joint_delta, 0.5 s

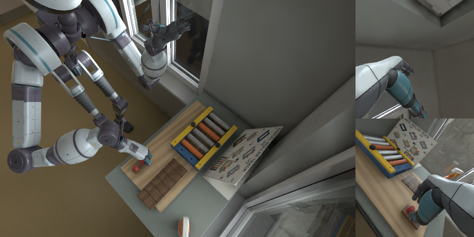R joints 62 46 -37 121 39 -82 35, 681 -188 896, 0 0 -100, 97 23 0, 36, tips 21 29 153, 29 87 155, 5 86 155. L joints 54 5 -5 139 11 -24 114, 585 126 1449, 18 -66 73, -78 -55 -30, 119, tips 21 14 152, 30 -130 154, 6 -130 154. Torso joints 436. Base. Camera 1028 -362 1937, -29 39 -87, 78 62 2

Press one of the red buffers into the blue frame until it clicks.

R488500497492491516496500t500500500m500500500 Lt500500500i500500500m500500500 B500500500
